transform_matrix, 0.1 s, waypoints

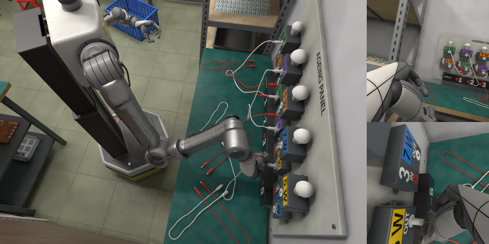R 516 -676 1000, 85 3 -53, -43 -56 -71, 0, tips 18 41 123, 19 60 125, 7 47 77, -11 44 68. L 360 186 940, 17 -84 -52, -90 8 -42, 11, tips 17 -32 122, 18 -70 124, 7 -47 80, -11 -44 71. Base. Camera 142 -787 1868, 15 42 -90, 92 -38 -2
right matrix: 0.319 -0.427 0.846 0.516 -0.825 -0.564 0.026 -0.676 0.466 -0.706 -0.533 1.000; gripper: 0.000; thumb: 0.018 0.041 0.123; index: 0.019 0.060 0.125; middle: 0.007 0.047 0.077; ring: -0.011 0.044 0.068
left matrix: -0.397 -0.902 0.171 0.360 -0.541 0.080 -0.837 0.186 0.742 -0.425 -0.519 0.940; gripper: 0.011; thumb: 0.017 -0.032 0.122; index: 0.018 -0.070 0.124; middle: 0.007 -0.047 0.080; ring: -0.011 -0.044 0.071
base: 0.000 0.000 0.000

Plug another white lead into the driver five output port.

right matrix: 0.329 -0.426 0.843 0.519 -0.825 -0.563 0.038 -0.678 0.459 -0.708 -0.537 1.000; gripper: 0.001; thumb: 0.021 0.069 0.108; index: 0.025 0.032 0.106; middle: 0.007 0.047 0.074; ring: -0.011 0.044 0.065
left matrix: -0.398 -0.901 0.171 0.360 -0.540 0.079 -0.838 0.186 0.741 -0.426 -0.518 0.940; thumb: 0.016 -0.031 0.122; index: 0.018 -0.070 0.123; middle: 0.007 -0.047 0.079
base: 0.000 0.000 -0.001
